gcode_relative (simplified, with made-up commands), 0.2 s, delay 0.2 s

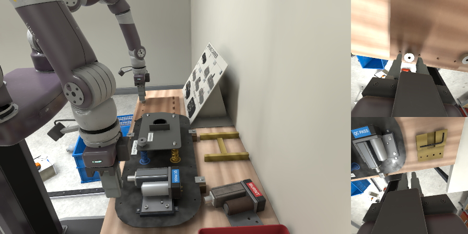R 376 -335 140, 0 0 -100, 1 -100 0, 13. L 342 416 15, 0 0 -100, 1 -100 0, 41. Base. Camera 512 -696 497, -1 88 -48, 100 -2 -5

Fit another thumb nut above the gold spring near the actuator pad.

T2 G91 G1 X0.2 Y0.3 Z-3.5
